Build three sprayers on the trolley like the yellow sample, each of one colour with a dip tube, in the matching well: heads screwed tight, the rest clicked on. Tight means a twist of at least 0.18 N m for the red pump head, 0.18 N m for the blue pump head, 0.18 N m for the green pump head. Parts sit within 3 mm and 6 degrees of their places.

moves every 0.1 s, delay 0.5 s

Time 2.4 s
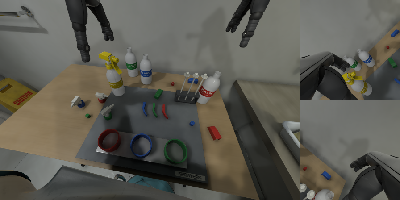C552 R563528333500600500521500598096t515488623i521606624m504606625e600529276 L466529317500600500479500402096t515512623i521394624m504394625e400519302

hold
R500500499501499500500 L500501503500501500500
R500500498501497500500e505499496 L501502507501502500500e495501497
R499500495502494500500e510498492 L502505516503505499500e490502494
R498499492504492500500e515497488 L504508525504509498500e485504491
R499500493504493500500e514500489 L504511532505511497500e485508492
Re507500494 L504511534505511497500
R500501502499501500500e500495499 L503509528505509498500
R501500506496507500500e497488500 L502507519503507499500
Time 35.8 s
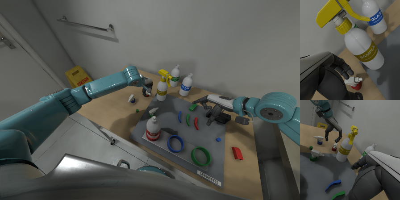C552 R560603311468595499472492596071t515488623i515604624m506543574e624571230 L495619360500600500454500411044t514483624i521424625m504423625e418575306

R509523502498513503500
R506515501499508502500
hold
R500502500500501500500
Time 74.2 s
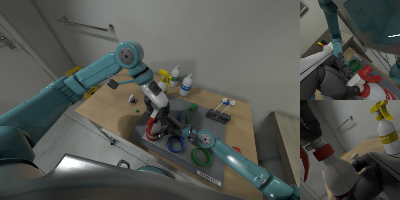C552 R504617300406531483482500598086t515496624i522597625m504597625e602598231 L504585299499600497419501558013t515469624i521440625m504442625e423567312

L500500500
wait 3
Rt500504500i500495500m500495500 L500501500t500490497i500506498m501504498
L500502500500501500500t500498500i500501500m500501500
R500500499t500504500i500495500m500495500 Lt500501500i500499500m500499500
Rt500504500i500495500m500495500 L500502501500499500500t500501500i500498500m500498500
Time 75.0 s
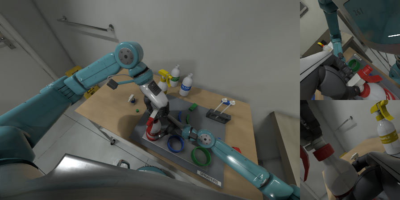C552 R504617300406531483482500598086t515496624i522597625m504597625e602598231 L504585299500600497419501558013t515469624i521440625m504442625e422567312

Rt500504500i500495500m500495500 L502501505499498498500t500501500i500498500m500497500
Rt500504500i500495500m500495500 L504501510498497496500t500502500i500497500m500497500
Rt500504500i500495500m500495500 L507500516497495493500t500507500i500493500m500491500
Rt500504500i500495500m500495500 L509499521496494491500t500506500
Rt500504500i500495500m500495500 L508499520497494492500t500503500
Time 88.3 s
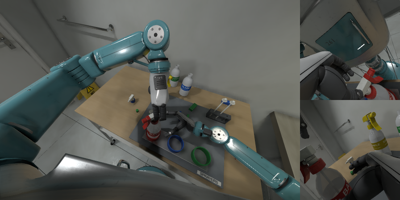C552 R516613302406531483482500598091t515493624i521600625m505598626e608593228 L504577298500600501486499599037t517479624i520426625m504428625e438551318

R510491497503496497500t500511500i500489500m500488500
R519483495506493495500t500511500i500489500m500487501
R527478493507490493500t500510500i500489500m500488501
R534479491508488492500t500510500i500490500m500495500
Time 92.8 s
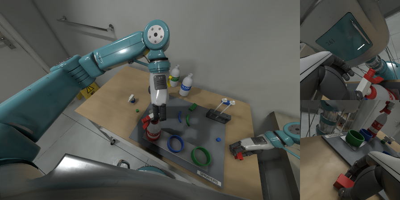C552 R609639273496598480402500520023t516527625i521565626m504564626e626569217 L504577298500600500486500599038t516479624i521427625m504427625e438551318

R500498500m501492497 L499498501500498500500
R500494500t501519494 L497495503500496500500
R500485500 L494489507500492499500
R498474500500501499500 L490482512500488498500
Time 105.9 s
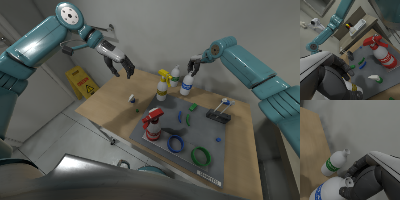C552 R563594376500600500482500598019t516529624i522563625m504562626e591555284 L470569339512599505404510525038t516479624i521427625m504427625e392548302

R486493459499480501500e519500485
R486496458499480500500
R485498457499480500500
R485499457499481500500
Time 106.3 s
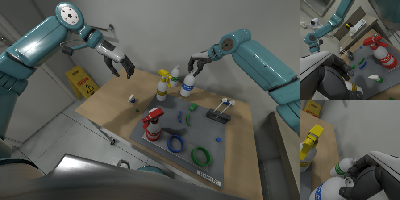C552 R558585364501600501462499592018t516529624i521562625m504562625e600554279 L470569339512599505404510525038t516479624i521427625m504427625e392548302

R485500457499481500500
R486501457499480500500
R486501457499480501500
R485500456499480501500
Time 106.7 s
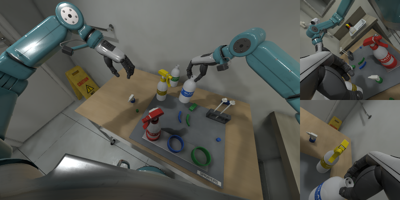C552 R553581347500600501438499578018t516529624i521562625m504562626e607555272 L470569339512599504404510525038t516479624i521427625m504427625e392548302

R485500456499480500500
R485501457499481500500
R485501457499481500500
R486502458499481500500
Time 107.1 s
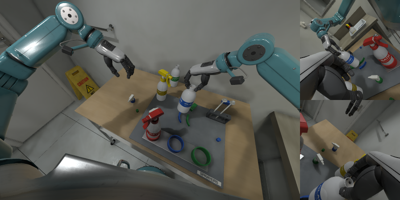C552 R547581329501600501419500558018t516529624i521562625m504562626e612557267 L470569339512599505404510525038t516479624i521427625m504427625e392548302

R486504460499481500500e501502497
R487505463499482500500
R489506467499484500500
R491506473499487500500t500516495i500491497
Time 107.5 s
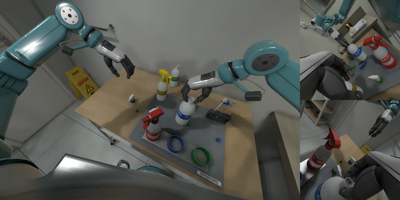C552 R540581311500600501406500534018t516529624i521562625m504562626e615558263 L470569339512599505404510525038t516479624i521427625m504427625e392548302

R493506479499490500500t500514496i500492498m500493497
R495505485499493500500t499512497i500493498
R497504490499495500500i499493498
R498503495
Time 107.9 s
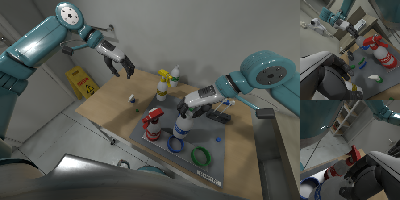C552 R535583295501600501400500507018t516529624i521562625m504562626e616560261 L470569339512599505404510525038t516479624i521427625m504427625e392548302

R499502498500499501500
Rt500514496
R500500500500500500500
hold
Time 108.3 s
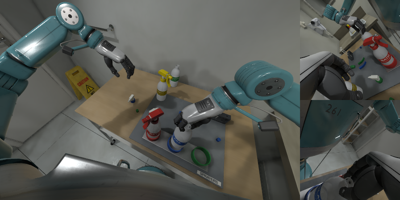C552 R531585285501600500400501492018t516529624i522562625m504562626e615562261 L470569339512599505404510525038t516479624i521427625m504427625e392548302

Rt500515496i499492497
R500501502i499491497
R499503503t500516495
R499505503i500491497
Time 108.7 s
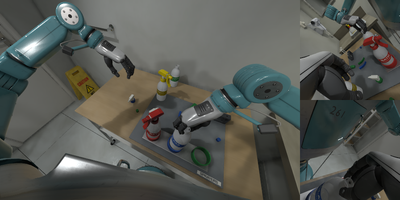C552 R531586284500600500401500489019t515528624i521562625m504561625e615563261 L470569339512599505404510525038t516479624i521427625m504427625e392548302

R499505502
R500506501
R500506500
R500506500
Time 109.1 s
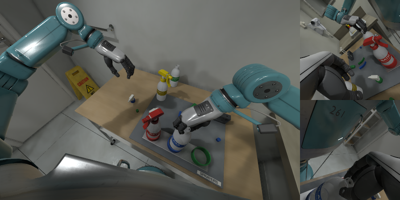C552 R531586284500600500401500490018t515529624i521562625m504561625e615563261 L470569339512599505404510525038t516479624i521427625m504427625e392548302

R500505500500500499500
R500506501
R500506500
R500506500
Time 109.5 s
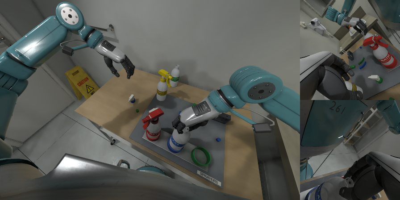C552 R531588285500600500401500490018t515529624i522562625m504561625e614564261 L470569339512599505404510525038t516479624i521427625m504427625e392548302

R500506500
R500506500
R500505500
R500505500
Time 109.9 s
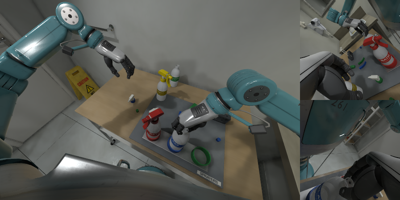C552 R531591285501600500401501490018t515529624i522562625m504561625e614565260 L470569339512599505404510525038t516479624i521427625m504427625e392548302

R500506500
R500506500
R500506500
R500505500
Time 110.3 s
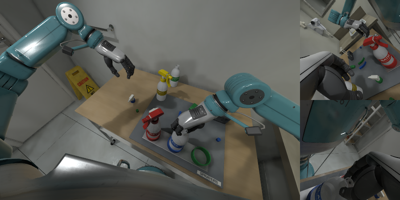C552 R531594285501600500401501490018t515529624i522562625m504561625e614566260 L470569339512599505404510525038t516479624i521427625m504427625e392548302

hold
Rt501517495m500492496
Rt501519494i499490496
Ri499490497
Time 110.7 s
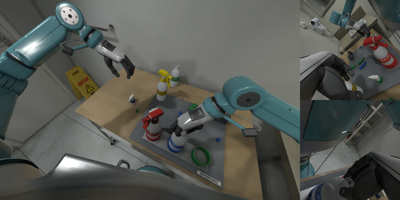C552 R531596285501600500401501490018t515529624i522562625m504561625e614567259 L470569339512599505404510525038t516479624i521427625m504427625e392548302

Rt501516495i499491497m501493497
R500501500t500507498i500496499m501497499
Rt500499500i501500500m500501500
Rt500499500i500501500
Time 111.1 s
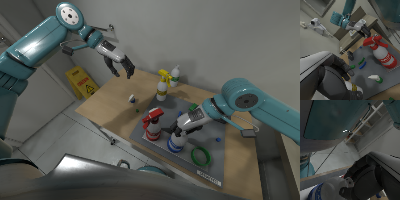C552 R530597285501600500401501490018t515529624i522562625m504561625e614568259 L470569339512599505404510525038t516479624i521427625m504427625e392548302

R500500500t500499500i500502500m500502500
R500497500t500498500i500503500m500502500
R500492500t500496500i500505500m500505500
R500485500t500490500i500511500m500512500
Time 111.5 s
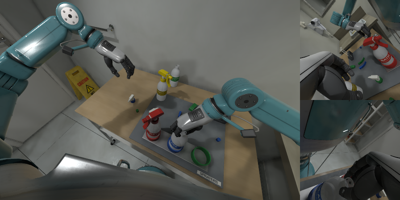C552 R531597285501600500401501490018t516528624i521562625m504561625e614568259 L470569339512599505404510525038t516479624i521427625m504427625e392548302

R500481500i499511500m500513500
R500483500
R500488500
R500494500
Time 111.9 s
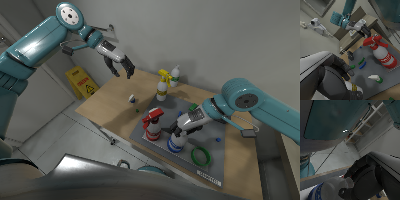C552 R531597285501600500401501490023t515526624i522564625m504563625e614568259 L470569339512599505404510525038t516479624i521427625m504427625e392548302

hold
hold
Ri500501500
Rt500498500i500504501m501498499
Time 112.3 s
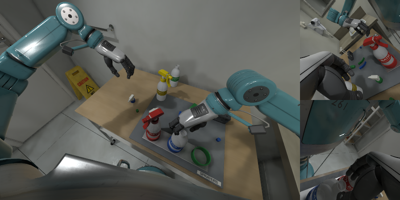C552 R531590285501600500401501490044t515517624i521576625m504576625e614565261 L470569339512599505404510525038t516479624i521427625m504427625e392548302

Rt499491501i498512502m501484491
Rt499481501i496521501m501472475
Rt500476499i495522498m502470457
Rt501480498i496517497m502481462
Rm501494478
Rm500498492
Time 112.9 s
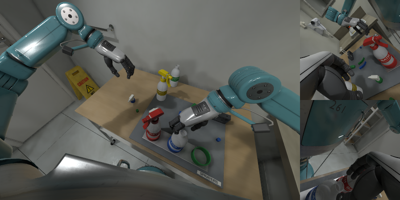C552 R531589285501600500401501490047t515515624i521579625m504576624e614564261 L470569339512599505404510525038t516479624i521427625m504427625e392548302

Rm500500495
Rt500501500i500494501
R503497502500502500500t500506501i500488502
R507493504500505500500t500512501i500484501
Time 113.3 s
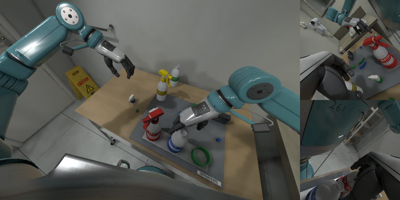C552 R531589285501600500401501490068t515491624i516603624m506543581e614564261 L470569339512599505404510525038t516479624i521427625m504427625e392548302

R514487508500510500500t500515501i500486501
R521482511500515500500t500513500i500488500
R526479514500518500500t499512500i499488500
R528478515500520500500t499513500i499489500
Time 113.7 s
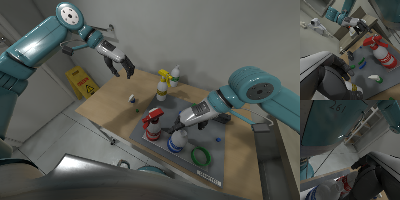C552 R531589285501600500401501490069t516489623i515602625m506543575e614564261 L470569339512599505404510525038t516479624i521427625m504427625e392548302

R529483516500520500500t500512500i500490500
R531489518500520500500t500511500i500495500
R534494519500520500500t501501500i501495500
R535498519500520500500t500498500i500499500
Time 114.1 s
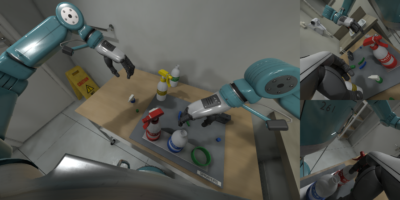C552 R537583289501600500400501506044t516505624i515585626m506543575e618560258 L470569339512599505404510525038t516479624i521427625m504427625e392548302

R535500519500520500500t500502500i500499500
R535500519500520500500t500507499i500494499m500500499
R535500520501520499500t500501500i500500499m500501500
R535500520501520499500t500502500i500501500
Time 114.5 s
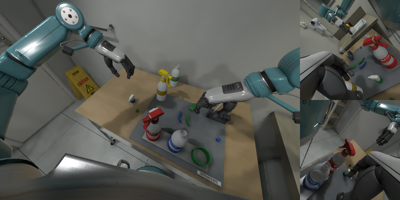C552 R550576296500600499406501535026t515518625i515574626m506543574e624555250 L470569339512599505404510525038t516479624i521427625m504427625e392548302

R535500519500520500500m500500501
R536500519500520500500t500501500e504492489
R535501519500520500500
R535501519501520499500
